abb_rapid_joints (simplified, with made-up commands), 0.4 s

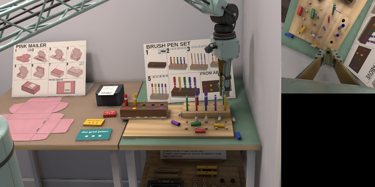R joints 44 72 51 0 57 -153, 783 -732 880, 0 0 -100, 95 32 0, 12. Torso joints 252. Base. Camera -761 -641 1519, 91 16 -38, 14 -99 -9
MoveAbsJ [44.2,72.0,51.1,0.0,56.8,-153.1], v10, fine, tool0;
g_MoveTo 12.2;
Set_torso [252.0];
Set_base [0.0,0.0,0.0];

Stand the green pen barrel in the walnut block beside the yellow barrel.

MoveAbsJ [44.2,70.2,51.6,0.0,58.2,-153.1], v80, fine, tool0;
g_MoveTo 0.3;
Set_base [-0.1,0.0,0.0];
